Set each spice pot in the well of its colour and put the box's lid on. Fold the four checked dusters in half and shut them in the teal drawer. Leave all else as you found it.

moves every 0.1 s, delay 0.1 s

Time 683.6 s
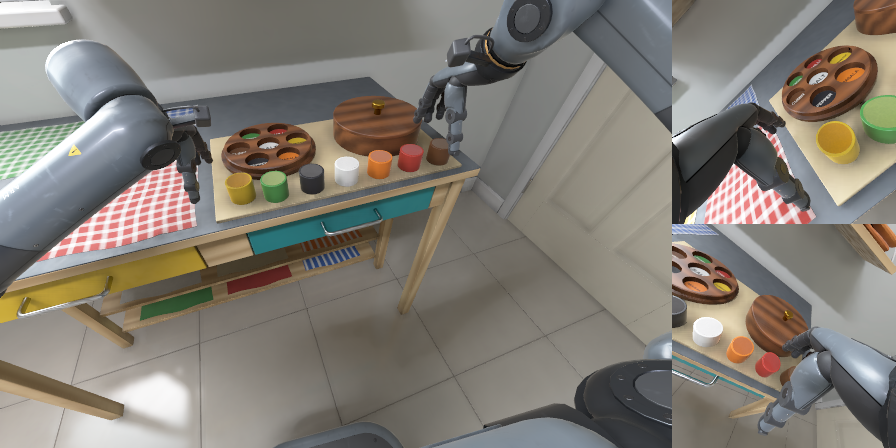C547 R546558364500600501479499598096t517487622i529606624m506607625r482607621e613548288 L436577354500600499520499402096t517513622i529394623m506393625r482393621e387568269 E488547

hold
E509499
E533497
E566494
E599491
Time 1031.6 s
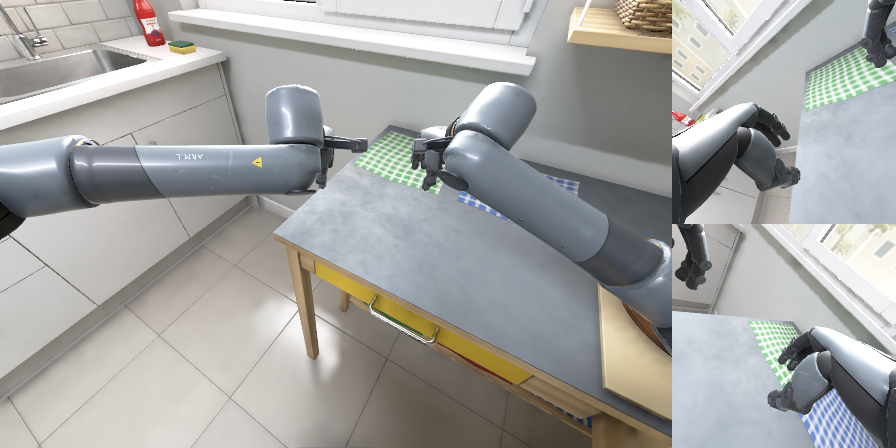C545 R546580370499599517495483598043t517517624i526577625m506577625r487540567e609575280 L494582371501599517491517402044t517484623i526423625m506423625r487460566e407539301 E500545

B534500500
B525500500
B515500500
B506500499
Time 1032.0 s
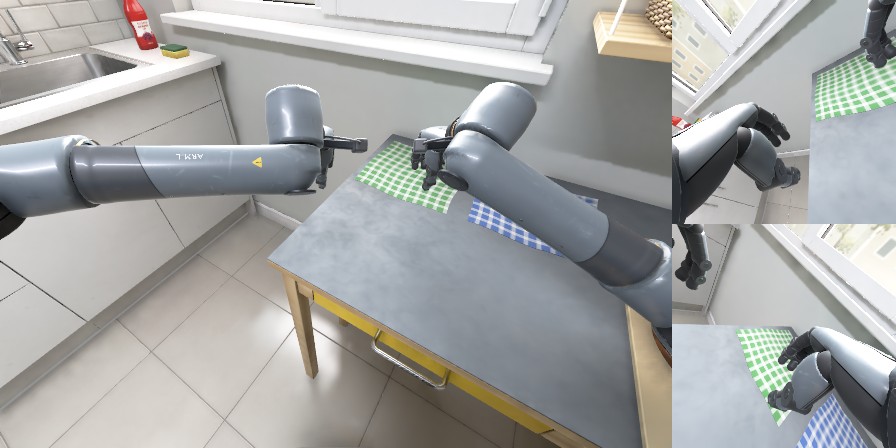C545 R546580370499599517495483598043t517517624i526577625m506577625r487540567e609575280 L494582371501599517491517402044t517484623i526423625m506423625r487460566e407539301 E500545

B500500496
B499500491
B500500487
B500500487
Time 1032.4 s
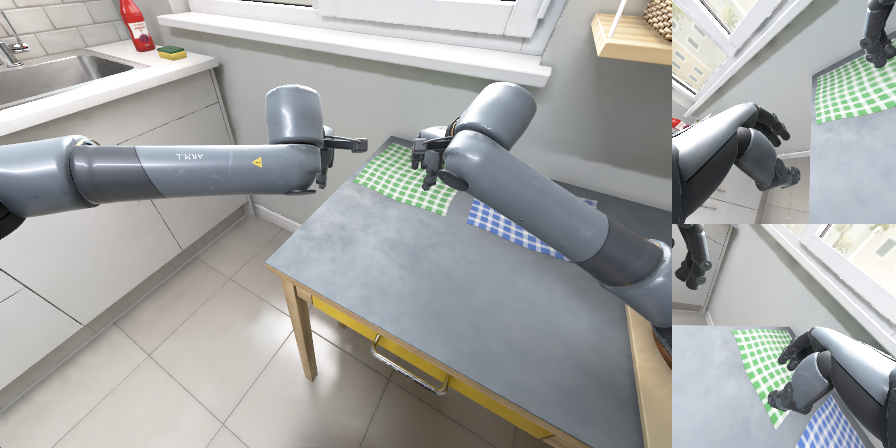C545 R546580370499598517495483598043t517517624i526577625m506577625r487540567e609575281 L494581371501599517491517402044t517484623i526423625m506423625r487460566e407539302 E500545

B500500491
hold
B500500499
hold
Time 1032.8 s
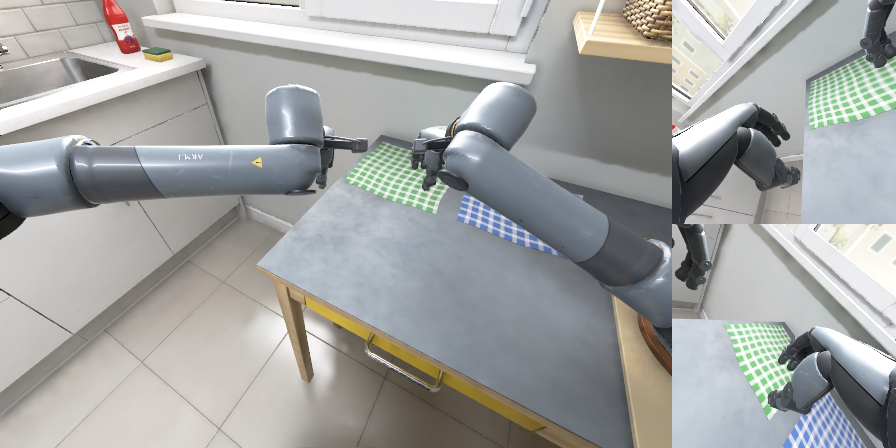C545 R546580370499598517495483598043t517517624i526577625m506577625r487540567e609575281 L494582371501599517491517402044t517484623i526423625m506423625r487460566e407539301 E500545

B500500499
B500500498
B500500497
B500500497
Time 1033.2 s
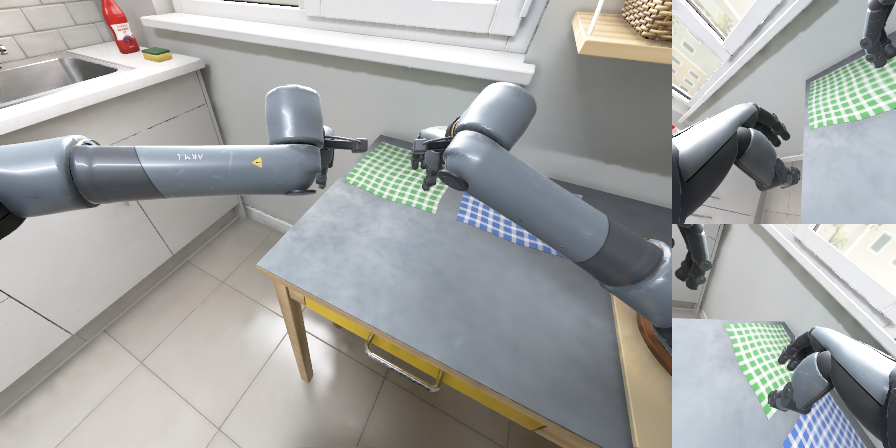C545 R546580370499598517495483598043t517517624i526577625m506577625r487540567e609575280 L494582371501599517491517402044t517484623i526423625m506423625r487460566e407539301 E500545

B500500496
B500500495
B500500494
B500500494
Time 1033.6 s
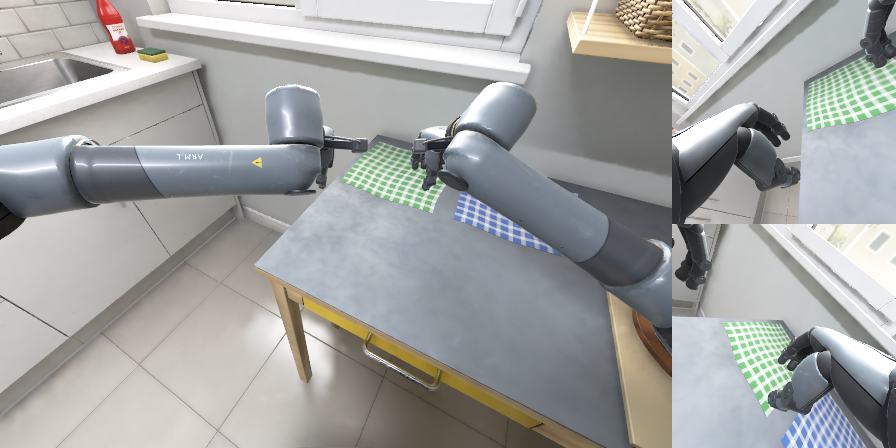C545 R546580370499598517495483598043t517517624i526577625m506577625r487540567e609575280 L494582371501599517491517402044t517484623i526423625m506423625r487460566e407539301 E500545

B500500494
B500500494
B500500494
B500500493
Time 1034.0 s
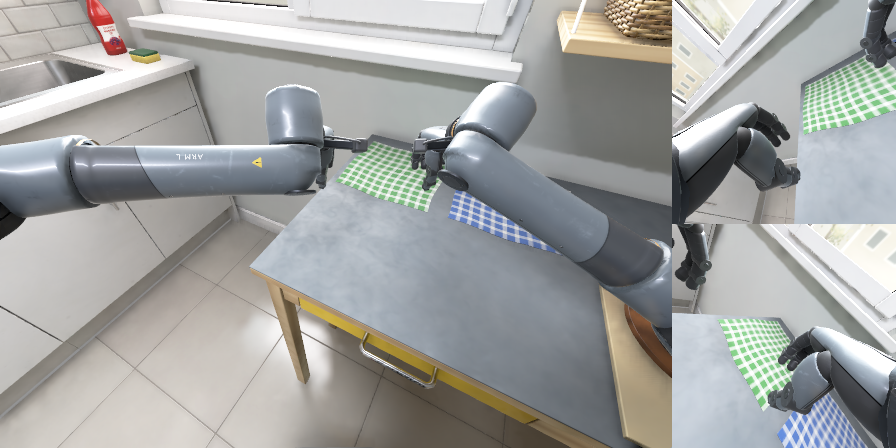C545 R546580370499598517495483598043t517517624i526577625m506577625r487540567e609575280 L494582371501599517491517402044t517484623i526423625m506423625r487460566e407539301 E500545

B500500492
B500500492
B500500492
B500500492
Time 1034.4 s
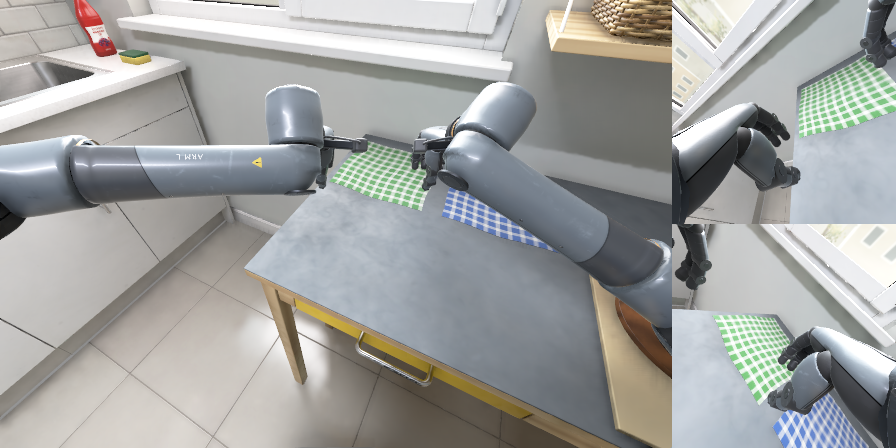C545 R546580370499598517495483598043t517517624i526577625m506577625r487540567e609575280 L494582371501599517491517402044t517484623i526423625m506423625r487460566e407539301 E500545

B500500491
B500500491
B500500491
B500500491
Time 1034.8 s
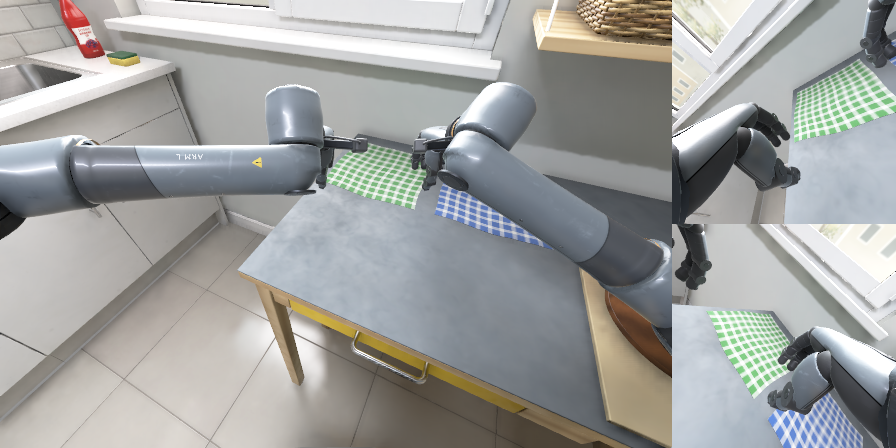C545 R546580370499598517495483598043t517517624i526577625m506577625r487540567e609575280 L494582371501599517491517402044t517484623i526423625m506423625r487460566e407539301 E500545

B500500491
B500500491
B500500491
B500500491
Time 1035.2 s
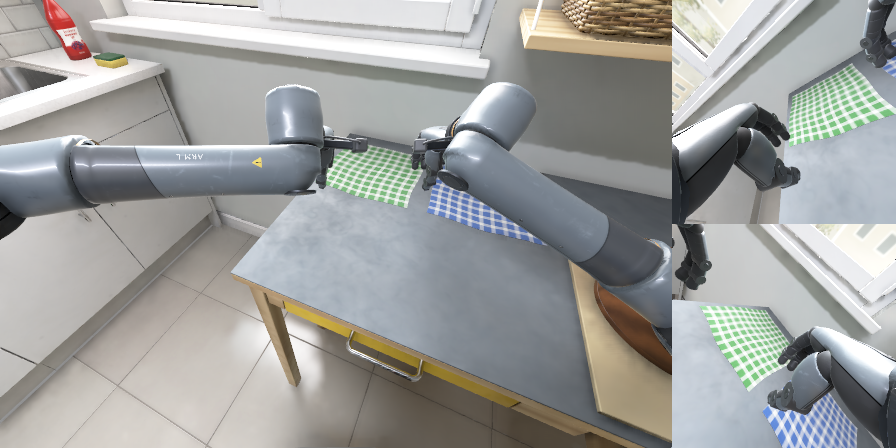C545 R546580370499598517495483598043t517517624i526577625m506577625r487540567e609575280 L494582371501599517491517402044t517484623i526423625m506423625r487460566e407539301 E500545

B500500492
B500500492
B500500492
B500500491
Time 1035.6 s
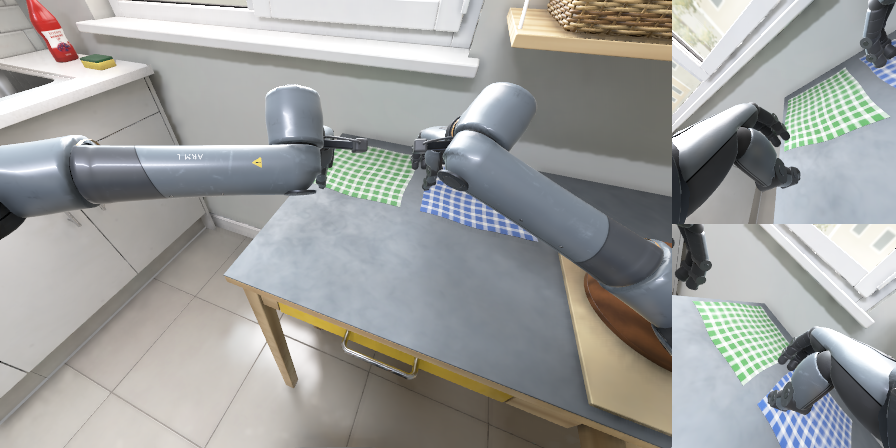C545 R546580370499598517495483598043t517517624i526577625m506577625r487540567e609575280 L494582371501599517491517402044t517484623i526423625m506423625r487460566e407539301 E500545

B500500492
B500500492
B500500493
B500500493
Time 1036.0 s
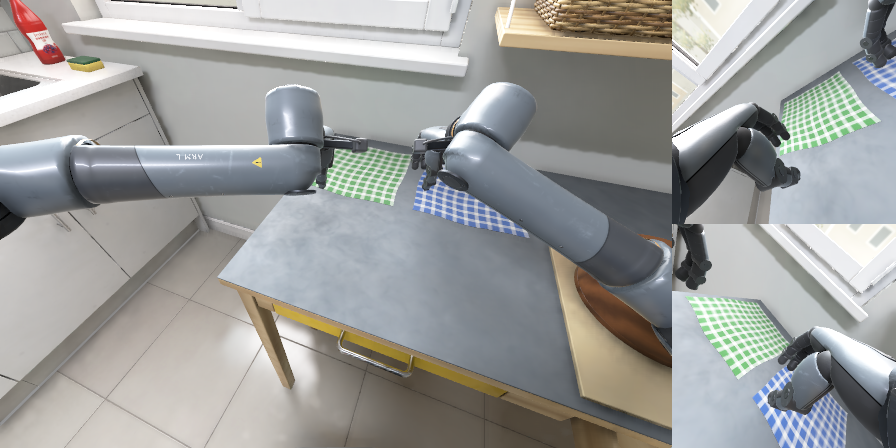C545 R546580370499598517495483598043t517517624i526577625m506577625r487540567e609575280 L494582371501599517491517402044t517484623i526423625m506423625r487460566e407539301 E500545

B500500494
B500500494
B500500495
B500500495
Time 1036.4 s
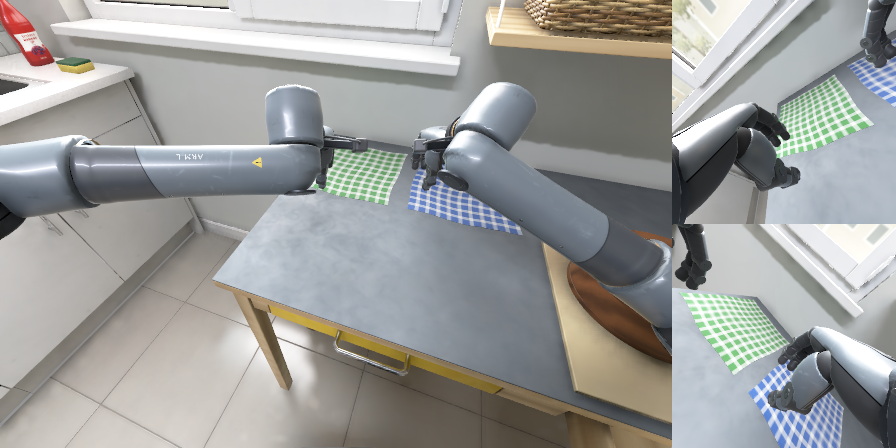C545 R546580370499598517495483598043t517517624i526577625m506577625r487540567e609575280 L494582371501599517491517402044t517484623i526423625m506423625r487460566e407539301 E500545

B500500496
B500500496
B500500496
hold
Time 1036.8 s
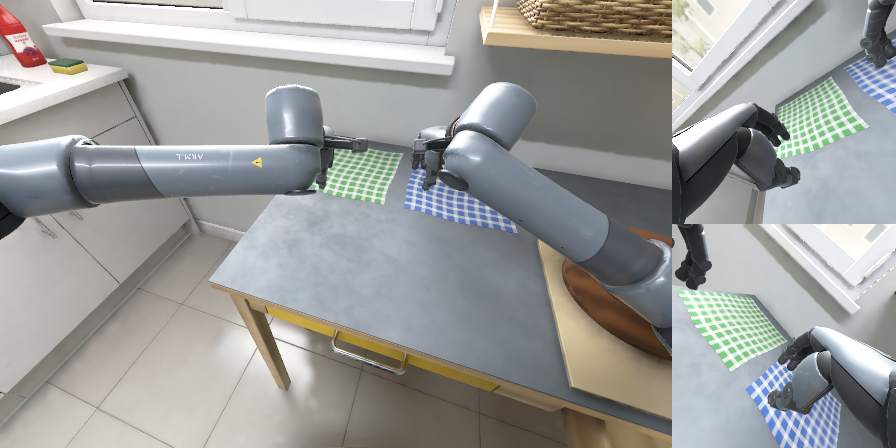C545 R546580370499598517495483598043t517517624i526577625m506577625r487540567e609575280 L494582371501599517491517402044t517484623i526423625m506423625r487460566e407539301 E500545

B500500498
hold
B500500499
B500500498
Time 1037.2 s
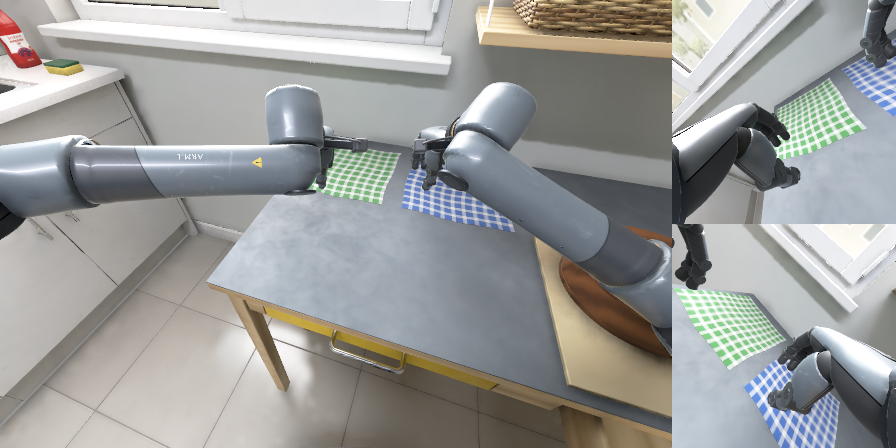C545 R546580370499598517495483598043t517517624i526577625m506577625r487540567e609575280 L494582371501599517491517402044t517484623i526423625m506423625r487460566e407539301 E500545

B500500490
B500500474
R501500499 L502500500 B500500456
R503500499 B500500442
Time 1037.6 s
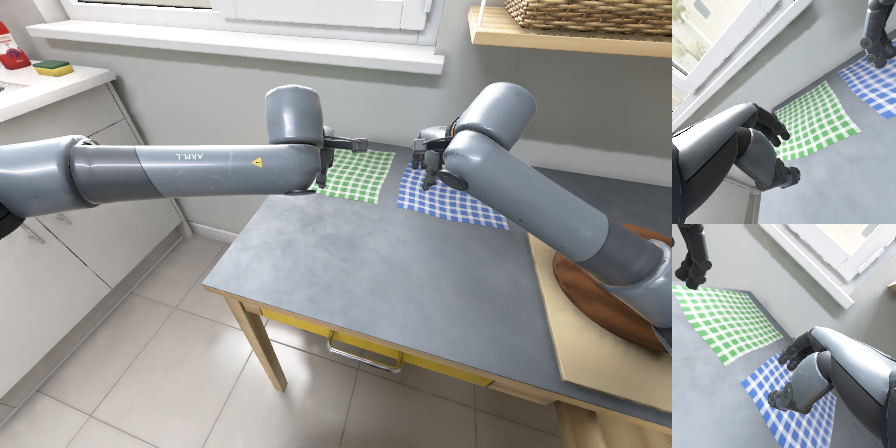C545 R546580370500598517495483598043t517517624i526577625m506577625r487540567e609575280 L494582371502599517491517402044t517484623i526423625m506423625r487460566e407539301 E500545

B500500436
L501499499 B500500435
B500500441
B500500452
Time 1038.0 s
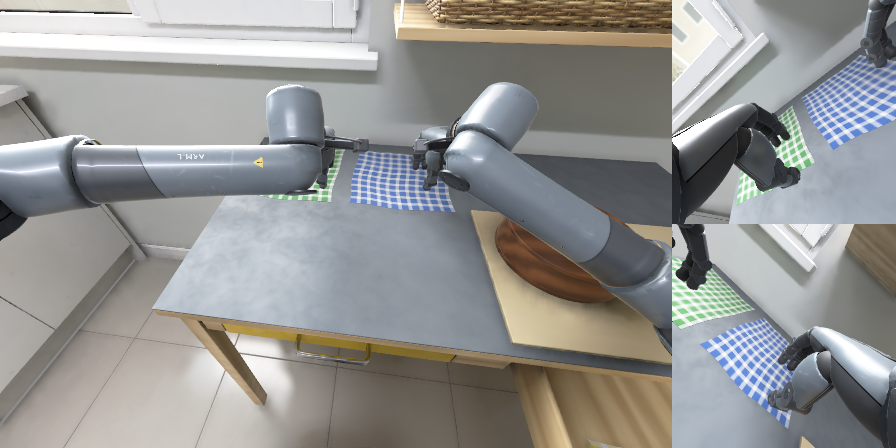C545 R547580370499598517495483598043t517517624i526577625m506577625r487540567e609575280 L494582371501599517491517402044t517484623i526423625m506423625r487460566e407539301 E500545

L499500500 B500500468
B500500486
R497500500 L497500500
L497500500
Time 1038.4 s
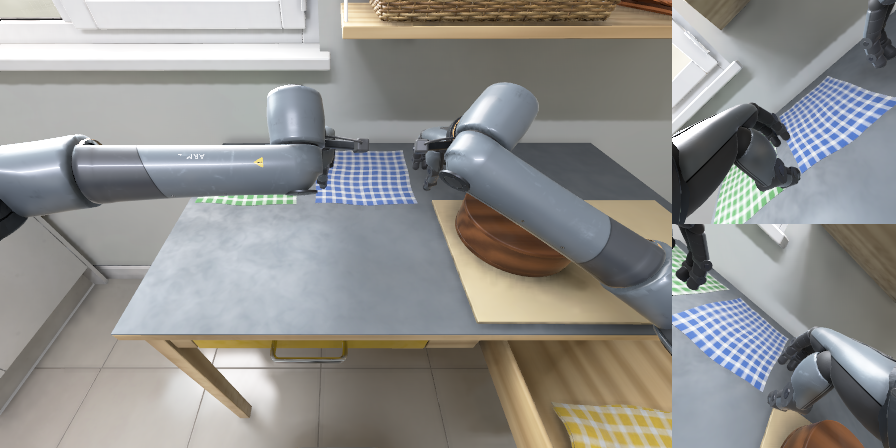C545 R546580370499598517495483598043t517517624i526577625m506577625r487540567e609575280 L494582371501599517491517402044t517484623i526423625m506423625r487460566e407539302 E500545

hold
hold
hold
hold
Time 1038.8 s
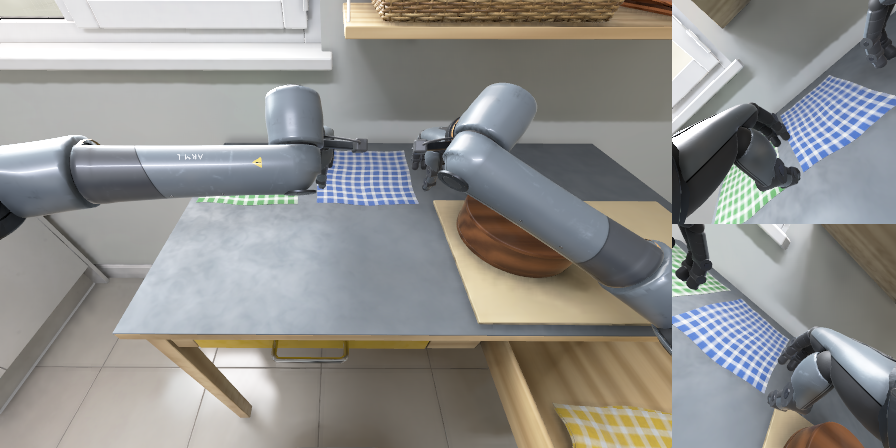C545 R546580370499598517495483598043t517517624i526577625m506577625r487540567e609575280 L494582371501599517491517402044t517484623i526423625m506423625r487460566e407539301 E500545

R500503505499500500500 L500503506499500500500
R500506511 L500506512
R499509517498500500500 L500509517498500500500
R499511521497500500500 L499511521498500500500
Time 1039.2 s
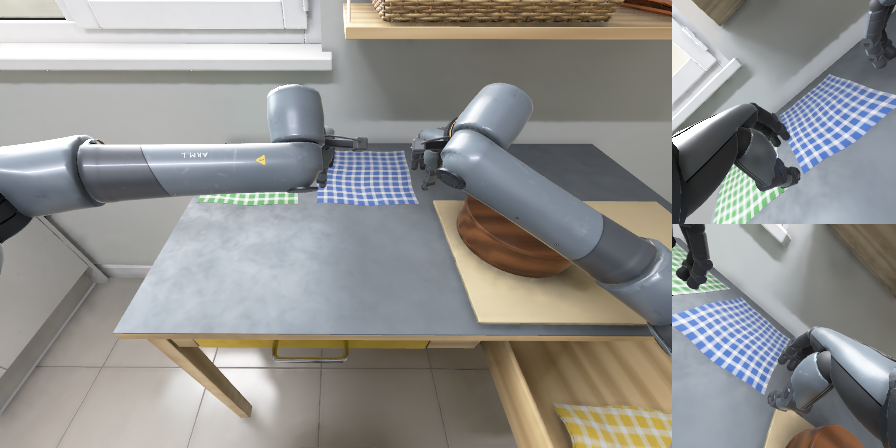C545 R546581372499599516495484599043t517517624i526577625m506577625r487540567e608575282 L494583374501599516491516402044t517484623i526423625m506423625r487460566e408540302 E500545

R499512522497499500500 L499512523497499500500
R500512523498499500500 L499512524497499500500
R500512523498500500500 L500512524498500500500
R500512524497500500500 L500512524498500500500
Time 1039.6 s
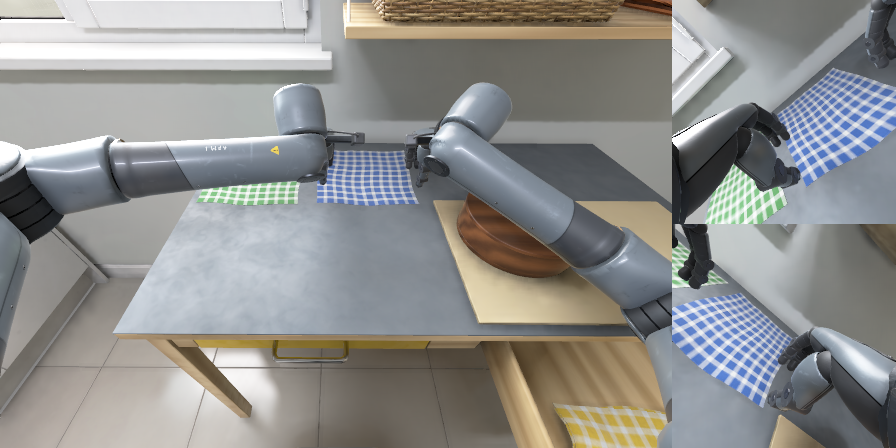C545 R546586381499599512494488599043t517517624i526577625m506577625r487540567e603575287 L494588383501599511492511401044t517484623i526423625m506423625r487460566e413543305 E500545

R499512524497500499500 L500511524497500500500e516501507
R499511524497500499500 L500510525497500500500
R500510524497500500500 L500509525497500500500
R500509524498500500500 L500509525497499500500
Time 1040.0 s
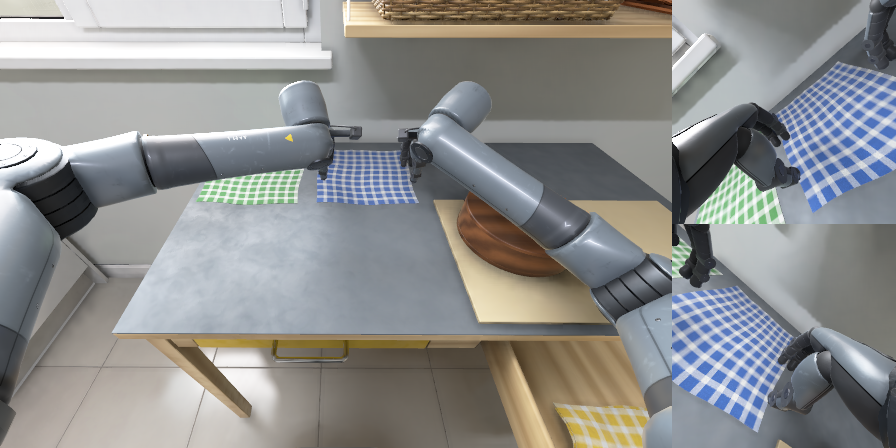C545 R546591392500600506494494600043t517517624i526577625m506577625r487540567e596574293 L494593394501600507491507401044t517484623i526423625m506423625r487460566e420544308 E500545

R500509525498500500500 L500509526498499500500
R500509524497500500500 L501509525498500500500
R500512520497500500500 L500511521498500500500
R500514514 L500513515498500500500
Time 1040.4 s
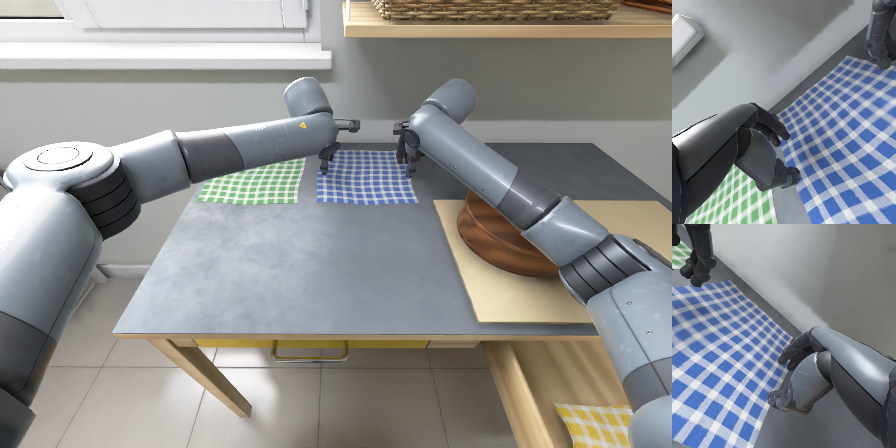C545 R546595402500600501494499600043t517517624i526577625m506577625r487540567e588572299 L494597405500600502492502400044t517484623i526423625m506423625r487460566e430547311 E500545

R500513508 L500513508
R500509503 L500511503
R500505500500500499500
hold
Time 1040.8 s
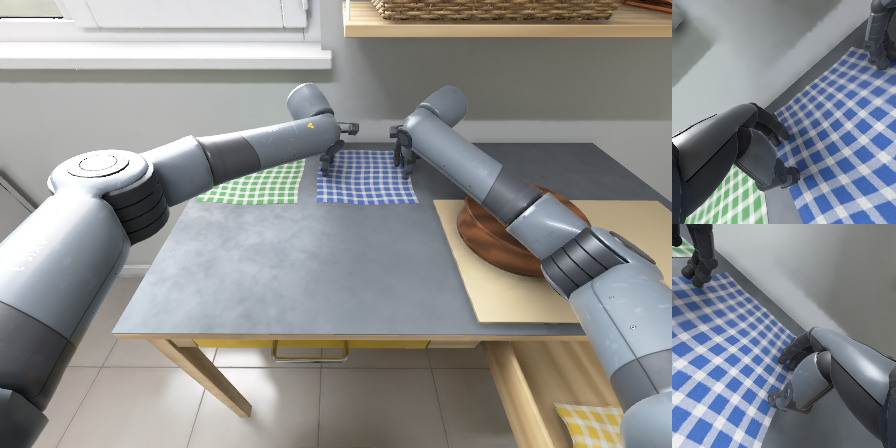C545 R546601407500600500494500600043t517517624i526577625m506577625r487540567e584572301 L494603409500600499492499400044t517484623i526423625m506423625r487460566e436550312 E500545

L500500500
hold
hold
R500502500 L500502499
R500503500 L500503499
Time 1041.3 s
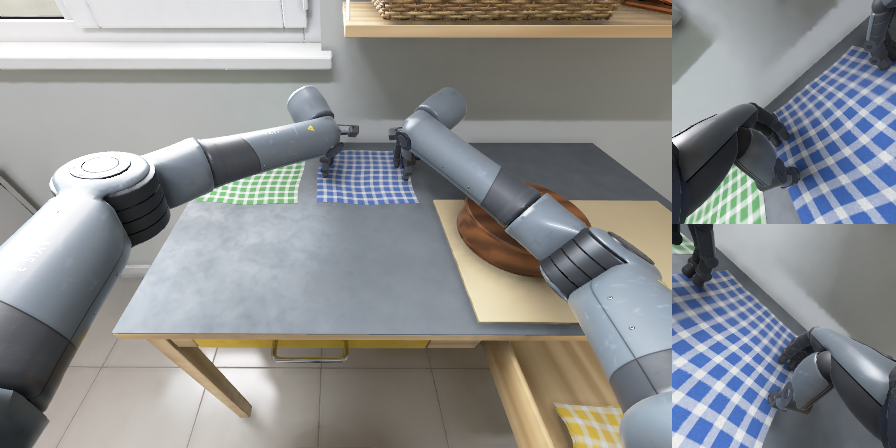C545 R546601407501600500494501600043t517517624i526577625m506577625r487540567e584572301 L494603409500600500492500400044t517484623i526423625m506423625r487460566e436550312 E500545

R500504500 L500504500
R500506499 L500504500
R500506499 L500505500
L500506501
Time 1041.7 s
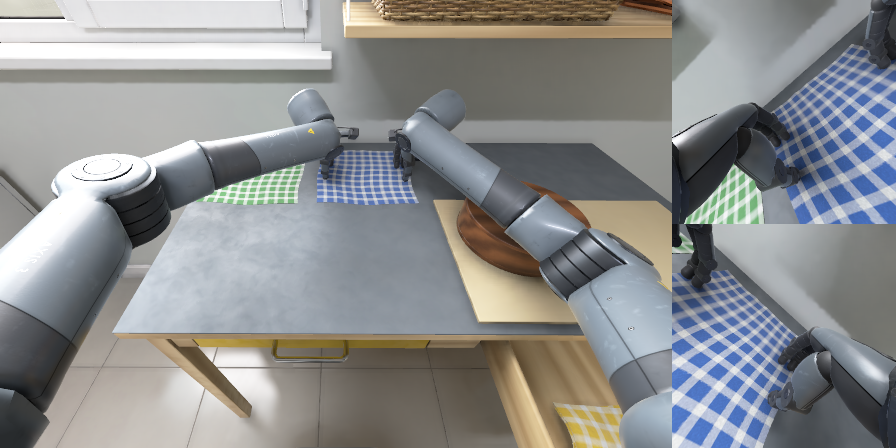C545 R546602407501600500494500600043t517517624i526577625m506577625r487540567e584573302 L494604409500600500492500400044t517484623i526423625m506423624r487460566e436551313 E500545

R500507500
L500506500
hold
Rm500499500 Lt500499501
hold
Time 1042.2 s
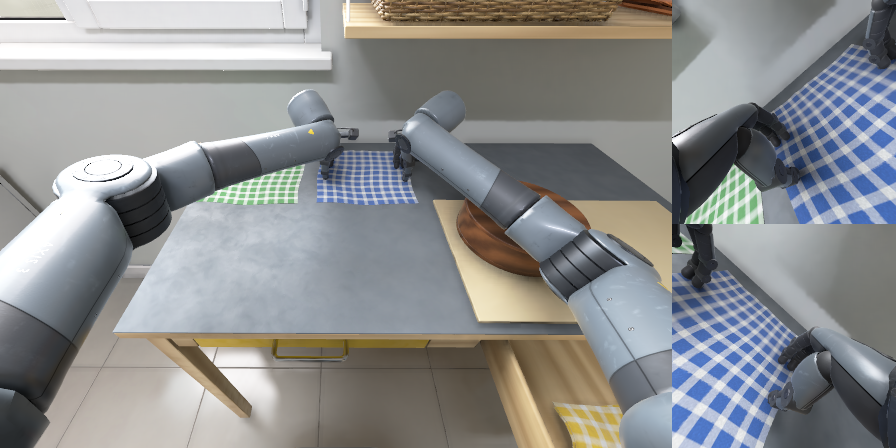C545 R546602407500600501494499600043t517517624i526577625m506577625r487540567e584573302 L494604409501600500492500400044t517483624i526423625m506423624r487460566e436551313 E500545

Rt500499500 Lm500500501
Rt500503500i500497500m500497500 Lt500497500i500503500m500503500
Rt500505500i499494500m500495500 L500506501499500501500t500494500i500505500m500505500
Rm500495500 L500506501498500501500i500505500m500505500
Rt500505500i499494500m500495500 Li500505500m500505500
Rt500505500i499494500m500495500 Lt500494499i499505500m500505500
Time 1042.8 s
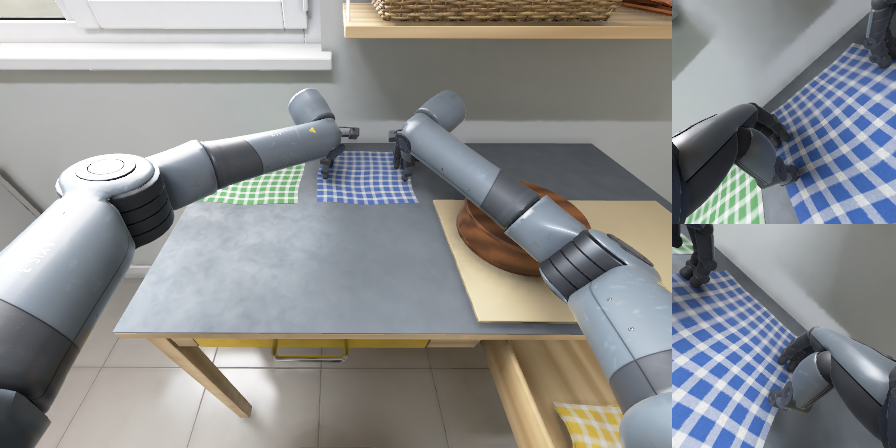C545 R546602407500600501494499600038t517519624i526575625m506574625r487540567e584573302 L494604409500600499492499400037t517480624i526426625m506426625r487460566e437551313 E500545

Rt500505500i499493500m500495500 L499507500t500494500i499506500m500505500
Rt500505500i500495499m500495500 Li499506500m500505500
Rt500505500i500498499m500495500 L500507500498500500500t500496500i500502500m500505500
R501507500498500500500t500505500m500495500 Lt500495499m500505500
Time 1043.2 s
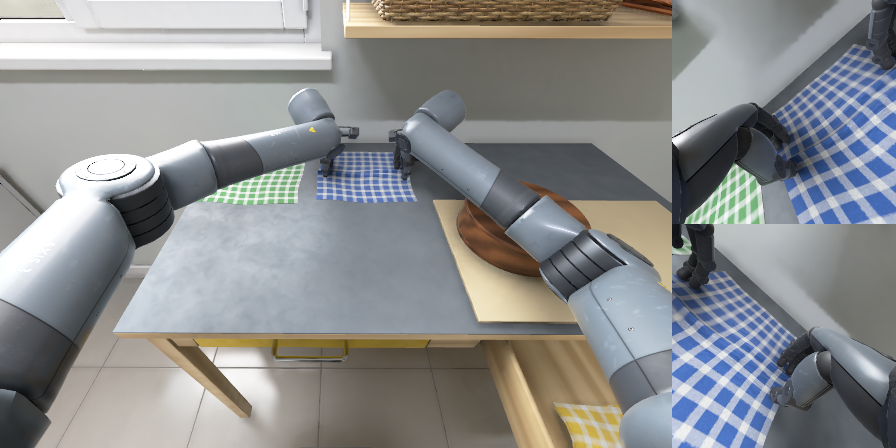C545 R546602407500600501494499600030t516523624i526571625m506568625r487540567e584573302 L494604410500600500492500400027t517474624i526429625m506431625r487460566e437551313 E500545

Rt500505500m500495500 Lt500494499i500501499m500505500
R501507501t500506500m500495500 Lm500505500
Rt501502499m500495500 Lt500497500m500505500
Rm500495500 Lt500497500m500502500
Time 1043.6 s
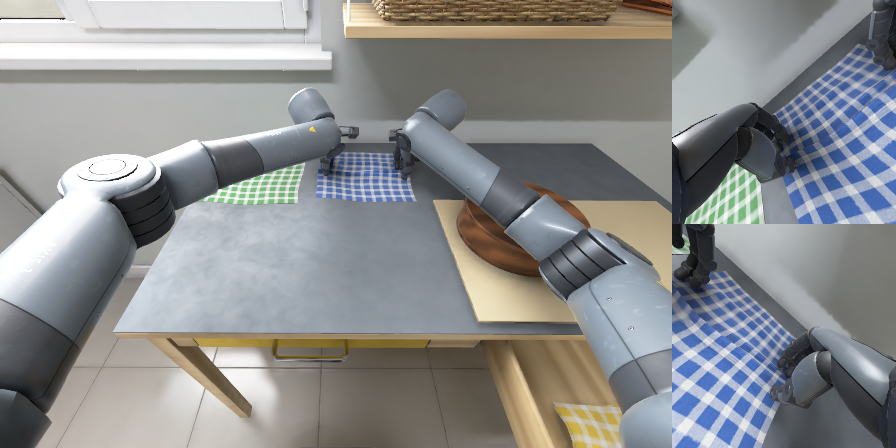C545 R546602407500600500494500600024t516525624i526570624m506562625r487540567e584573302 L494604410500600499492499400019t517468623i526430625m506437625r487460566e437551313 E500545

Rm500495500 Li500499500m500499500
Rm500495500 Lt500497500
Rt500501500m500495500 L499507499t500497500
Rt500506499i500498500m500498499 Lt500497500
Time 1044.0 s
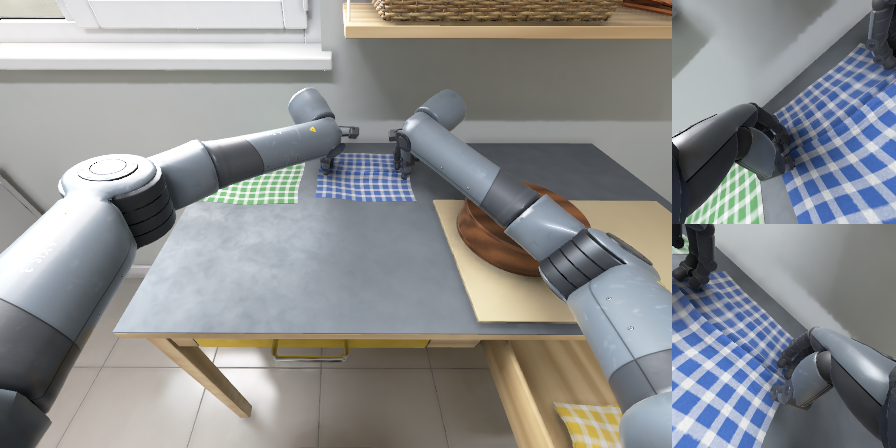C545 R546602407500600500494500600021t517526623i526570624m506557625r487540567e584573302 L494604410500600499492499400016t517466623i526430624m506437624r487460566e438551313 E500545

Rt502518495i499492498m500493496r500500497 Lt500496500i500499500
Rt503530490i499487497m500488493 Lt500496500
R501507501t503528489i499486496m500487493r500500497 Lt500495500
Ri499489497r500500497
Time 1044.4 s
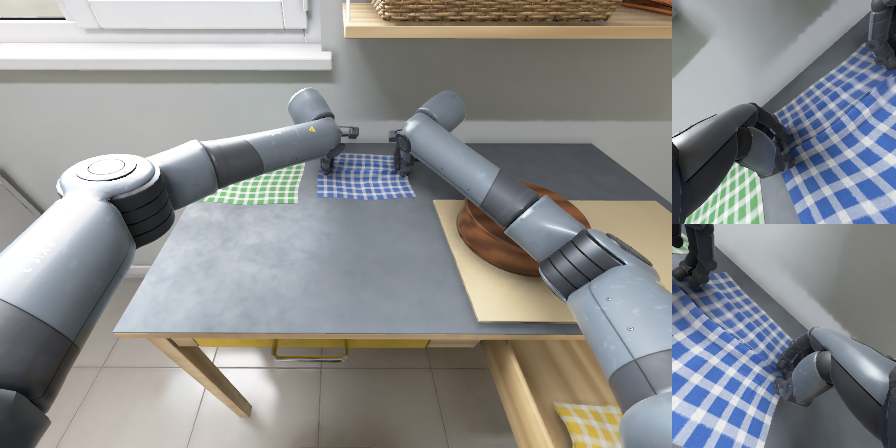C545 R546602407500600500494500600001t518539620i525563623m506552622r487540565e584573302 L494604409500600499492499400015t517464624i526429624m506436624r487460566e437551313 E500545

Rt502519491m500488494r500500497 Lt500494499i500499500
R500506501i499492498m500487494r500500497 L499507502t500493499
Rt502520491m500486494r500500497
Ri499491497 Lt500493499
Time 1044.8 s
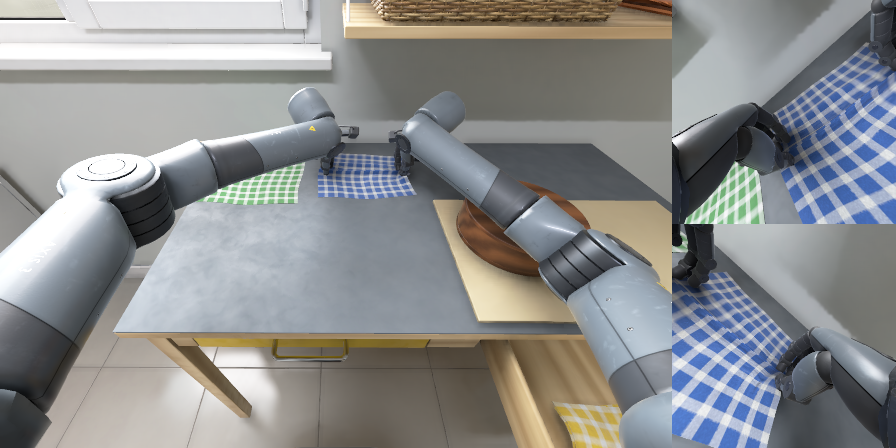C545 R546603407500600500494500600000t519542620i525559622m506552623r487540561e584573302 L494604409500600498492498400013t516462624i526428624m506436624r487460566e437551313 E500545

Rt502521490m500485493r500501497 L499507502
Rt502522490i499490497m500485493 Lt502484494i500506499m500507498r500499499
L499506502t504472488i499512498m500512495r500500497
Rm500485492r500501499 L499505502t505468483i499515496m500515493
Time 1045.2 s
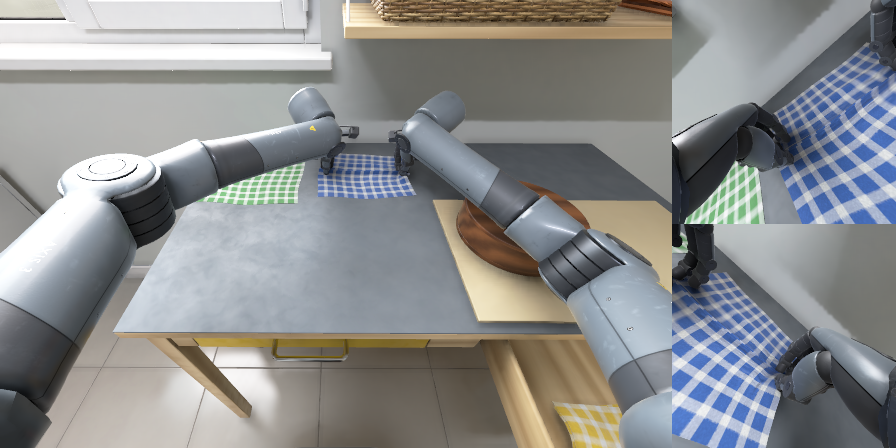C545 R546602407500600500494500600000t518541621i524557623m506551623r487541558e584573302 L494604409500600498492498400008t516458624i526429624m506437624r487460566e437551313 E500545

Rt502524489i499490496m500484492 Lt504475486i499512497r500500497
Rr500501499 Lt504475486i499511497r500500497
Rr500501499 Lr500500497
Rt502525488m500484491 Lr500500497
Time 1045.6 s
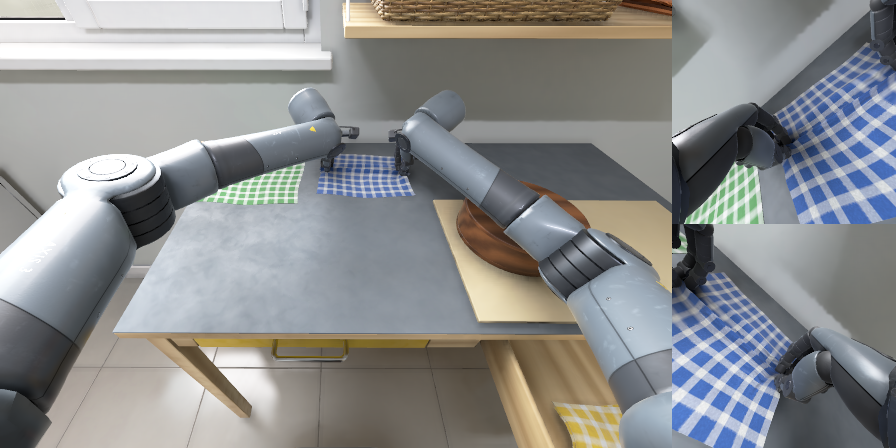C545 R546602407500600500494500600000t518541621i524557623m506550624r487542557e584573302 L494604409500600498492498400000t518450621i525434623m506439623r487460562e437551313 E500545

Ri499489496 Lr500500497
Lm500514494
Lr500499498
Rm500483491
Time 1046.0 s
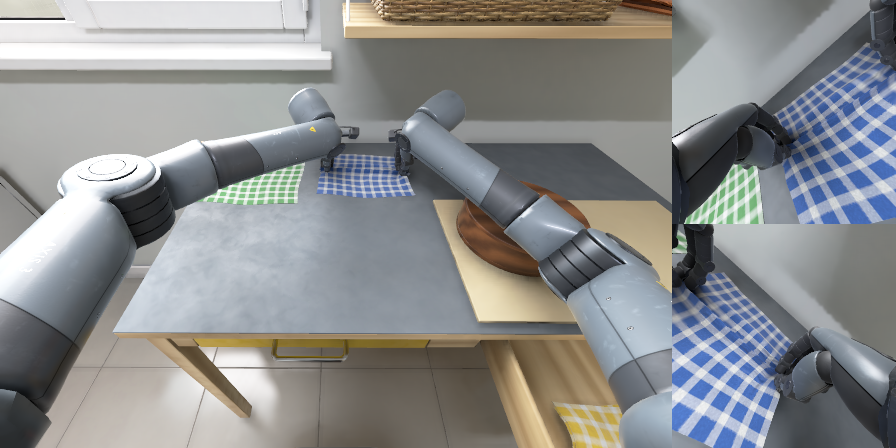C545 R546602407500600500494500600000t518541621i524556623m506550624r486543556e584573302 L494604409500600498492498400000t518450621i525434623m506439623r487460558e437551313 E500545

Lr500499499
Lr500499499
Rt503526488i499489495 Lr500499499
Lr500499499
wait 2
R500504499 L499500500
R500499498500500500500 L499495498500499500500
R501492497501500500500t502526487m500483490 L499488496502499500500
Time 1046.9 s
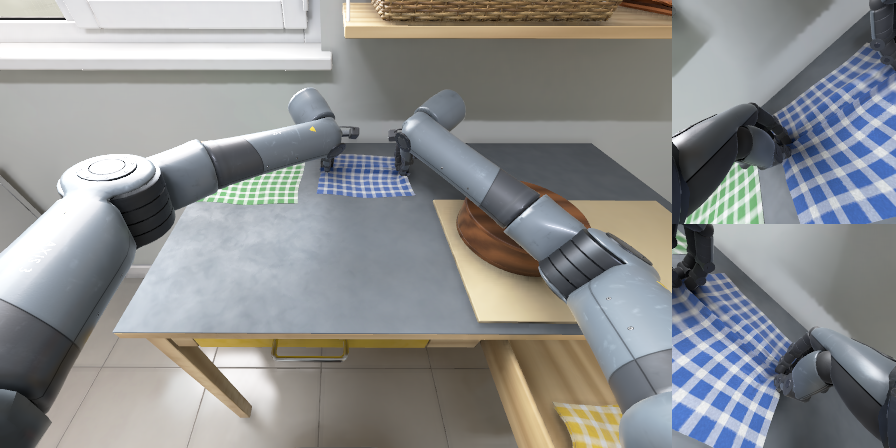C545 R546602407500600500494500600000t519541622i524556623m506549625r486543556e584573302 L494604409500600498492498400000t518450621i525434623m506439624r486458556e437551313 E500545

R501484494502500500500 L500481492503499500500
R501480490503500500500t502526487i499488495 L500479488503499500500
R501482486503500501500 L500482485503500500500
R500485484503500501500 L500484484504501500500
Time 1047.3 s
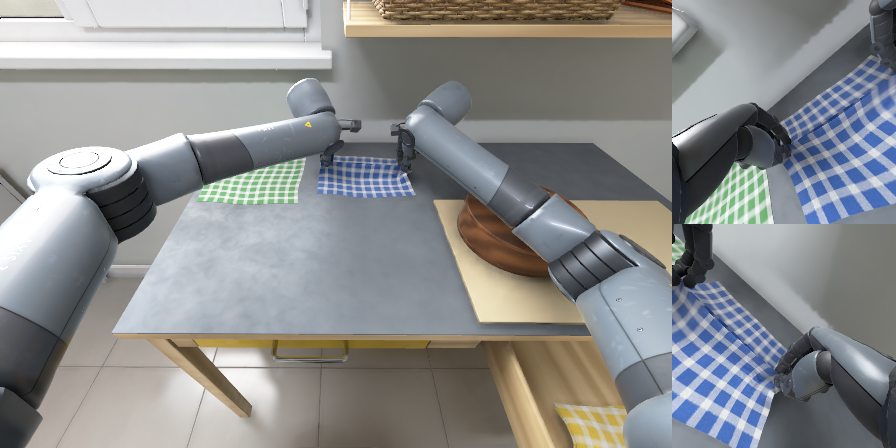C545 R546596404500600503494497600000t519541622i524556623m506549625r486543556e587572300 L494597405500600502493502400000t518450621i525434623m506439624r486458556e432548312 E500545

R500485483503500500500 L500485483504501500500e479490494
R500485483503501500500 L499485482503500500500
R500485483503501500500 L499485482503500500500
R500485483503500500500 L500485482503501499500
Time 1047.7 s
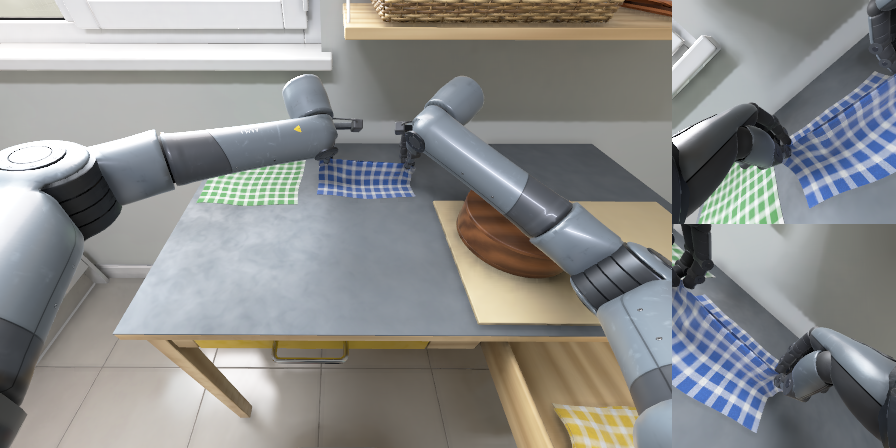C545 R546590397500600508494492600000t519541622i524556623m506549625r486543556e593574296 L494591398500600508492508401000t518450621i525434623m506439624r486458556e423545309 E500545

R500485483503500500500 L500485483503500499500
R500484483503500501500 L500484483503500500500
R501484483503500501500 L500484483503500500500
R500484484503500500500 L500484484503500500500
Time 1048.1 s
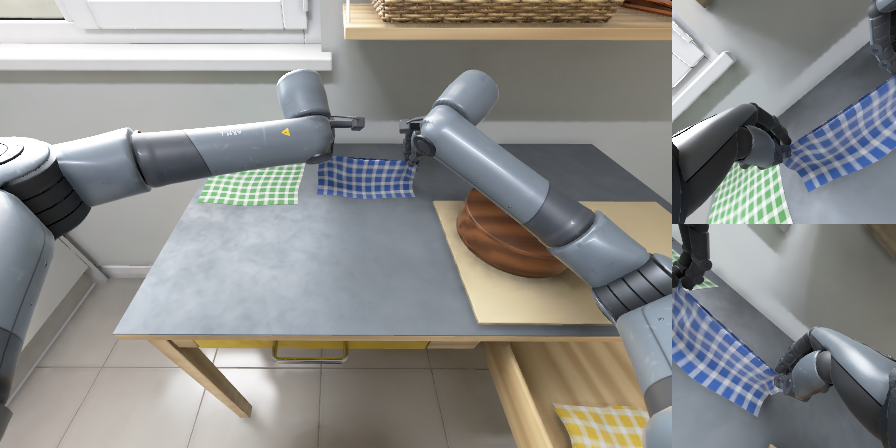C545 R546583390499599513495487599000t519541622i524556623m506549625r486543556e598574292 L494584391501599513492513401000t518450621i525434623m506439624r486458556e417543307 E500545

R500485484 L499485484502500500500
R500484484502500500500 L499484484502500500500
R500483484 L500484484e493490495
R500483484501500500500 L500483484501500500500e494489495
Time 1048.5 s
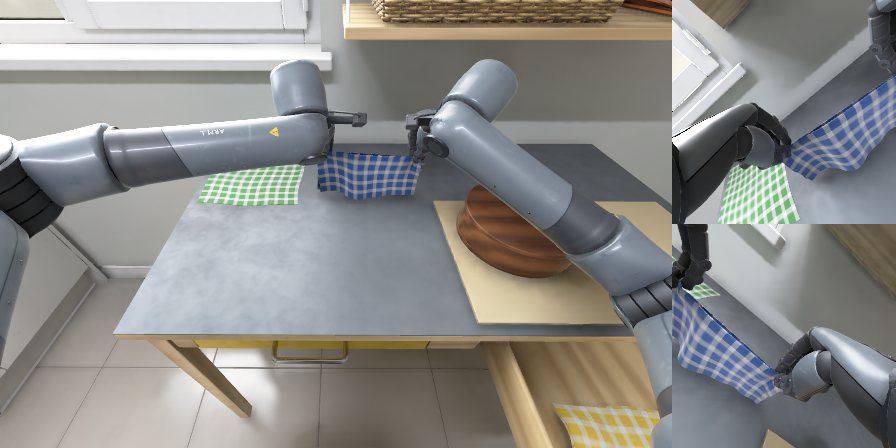C545 R546576383499598517495483598000t519541622i524556623m506549625r486543556e602574289 L494577384501598518492518402000t518450621i525434623m506439624r486458556e412540304 E500545

R501484485501500500500e508493496 L500484485501500500500e493491495
R500488488501500500500 L500487488501500500500
R500491492501500500500 L500490491501500500500
R500495496
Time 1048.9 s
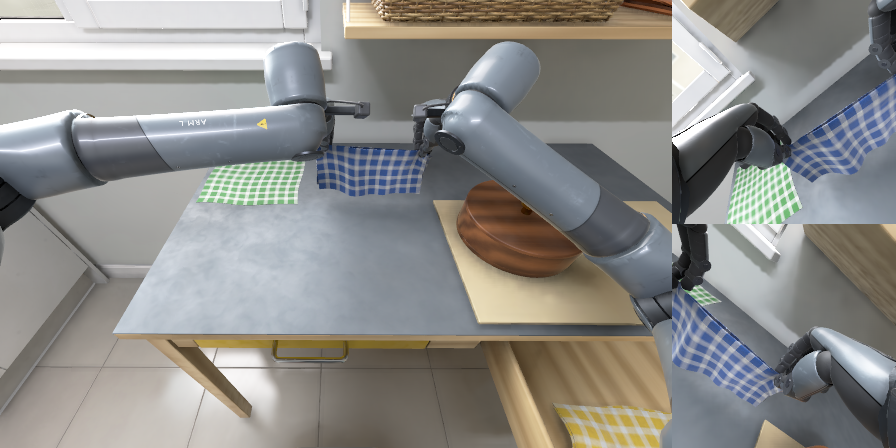C545 R545569376499598519495481598000t519541622i524556623m506549625r486543556e604571287 L494570378502598520492520402000t518450621i525434623m506439624r486458556e410536303 E500545

L500499499
hold
hold
hold
